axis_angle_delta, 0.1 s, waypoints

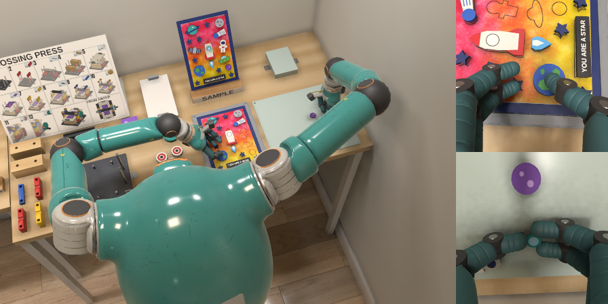R 413 -567 -2, 1 -1 -100, 100 2 1, 5, tips 0 -13 128, 12 7 129, -12 11 130. L 362 -157 37, 2 -59 -81, -100 -1 -1, 26, tips 0 22 145, 12 -21 146, -12 -21 147. Base. Camera -483 -23 1381, 52 -10 -85, -26 -96 -4

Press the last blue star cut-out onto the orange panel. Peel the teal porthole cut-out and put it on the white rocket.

right position: 0.0 0.0 0.4; rotation: -0.10 0.75 0.66 0.5; gripper: 0.0; thumb: 0.0 0.2 0.0; index: 0.0 -0.2 0.0; middle: 0.0 -0.3 -0.1
left position: 0.0 0.0 0.5; rotation: 0.21 0.94 0.26 0.7; gripper: 2.7; thumb: 0.0 0.0 0.0; index: 0.0 -0.1 0.0; middle: 0.0 -0.3 0.1
base: 0.1 0.0 0.0
